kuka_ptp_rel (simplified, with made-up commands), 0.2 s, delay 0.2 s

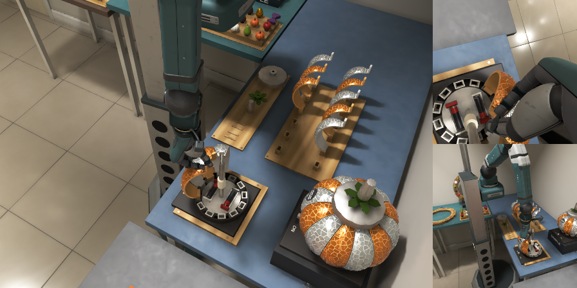R joints 77 49 119 13 79, 181 -372 179, 55 26 -79, -74 -30 -61, 0, tips 16 33 125, 17 52 124, 6 45 63. Torso joints 935. Base. Camera 419 -864 978, -23 56 -79, 92 38 0

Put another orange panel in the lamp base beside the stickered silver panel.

PTP_REL {A1 -0.06, A2 -0.24, A3 0.15, A4 0.07, A5 0.06}
GRIP(0.0)
SET_thumb({thumb_x 0.0, thumb_y -7.6, thumb_z 2.8})
SET_index({index_x -0.5, index_y 3.0, index_z 2.0})
